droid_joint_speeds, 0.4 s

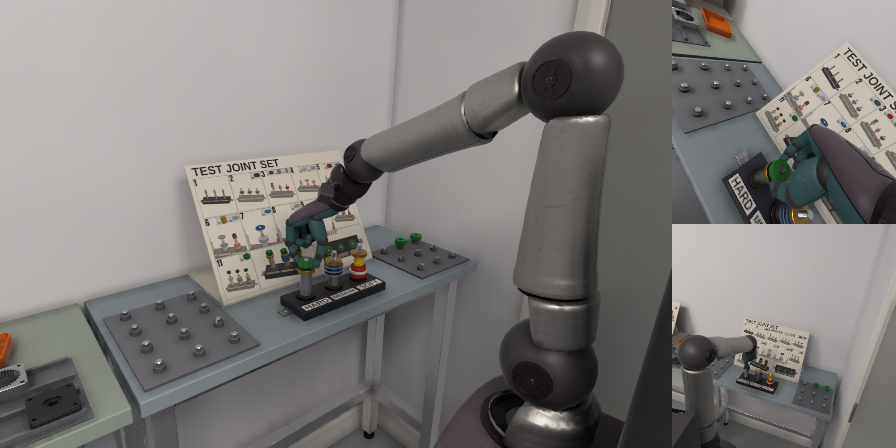R joints 2 6 -8 108 26 35 -43, 519 -21 87, 0 -2 -100, 97 26 0, 15, tips 15 25 125, 15 67 126, 6 43 74, -10 40 66, -21 39 60. Torso joints 487. Base. Camera -28 547 428, 61 -73 -32, -76 -64 3

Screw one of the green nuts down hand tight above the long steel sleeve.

[-0.07, -0.02, -0.03, 0.03, -0.19, -0.09, 0.33, 1.00, 0.007, 0.060, -0.030, 0.011, -0.058, -0.032, 0.001, 0.000, -0.012, 0.000, 0.000, -0.007, 0.002, 0.000, -0.008, 0.000, 0.000, 0.000, 0.000]
